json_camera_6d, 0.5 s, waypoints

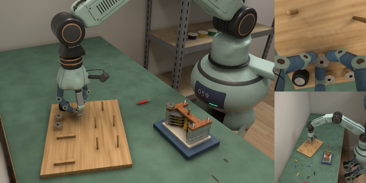R -186 55 781, -3 86 51, -52 43 -74, 18, tips 0 -15 146, 16 10 146, -15 8 146. Base. Camera 497, 3 -86 -52
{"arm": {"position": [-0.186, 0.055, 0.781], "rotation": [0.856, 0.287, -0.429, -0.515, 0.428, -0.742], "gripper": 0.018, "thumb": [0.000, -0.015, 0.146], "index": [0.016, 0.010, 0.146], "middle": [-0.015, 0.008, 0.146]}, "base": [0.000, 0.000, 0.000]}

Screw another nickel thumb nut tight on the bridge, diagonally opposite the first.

{"arm": {"position": [-0.152, -0.011, 0.733], "rotation": [0.974, 0.141, -0.175, -0.223, 0.494, -0.841], "gripper": 0.003, "thumb": [0.000, -0.004, 0.140], "index": [0.000, 0.000, 0.138], "middle": [0.000, -0.001, 0.137]}, "base": [0.000, 0.000, 0.000]}
